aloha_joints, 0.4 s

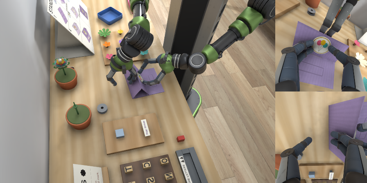R joints -34 -8 99 -38 -80 -104, 408 -81 846, -1 0 -100, -77 63 1, 49, tips 0 -33 145, 12 33 147, -12 33 146. L joints -24 -28 91 96 -52 10, 331 -20 846, 66 -55 -51, -46 -84 30, 38, tips 0 27 145, 12 -27 146, -12 -28 146. Torso joints 736. Base. Camera 861 269 1564, -50 -30 -81, -55 83 4
[-0.417, -0.481, 1.583, 1.677, -0.915, 0.168, 0.30, 0.000, 0.027, 0.145, 0.012, -0.027, 0.146, -0.012, -0.028, 0.146, -0.590, -0.134, 1.722, -0.670, -1.399, -1.814, 0.39, 0.000, -0.033, 0.145, 0.012, 0.033, 0.147, -0.012, 0.033, 0.146, 0.736, 0.000, 0.000, 0.000]

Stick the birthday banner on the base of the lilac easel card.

[-0.391, -0.514, 1.627, 1.655, -0.938, 0.185, 0.49, 0.000, 0.040, 0.146, 0.012, -0.039, 0.146, -0.012, -0.039, 0.147, -0.574, -0.130, 1.754, -0.665, -1.417, -1.849, 0.39, 0.000, -0.033, 0.145, 0.012, 0.032, 0.147, -0.012, 0.033, 0.147, 0.736, 0.000, 0.000, 0.000]
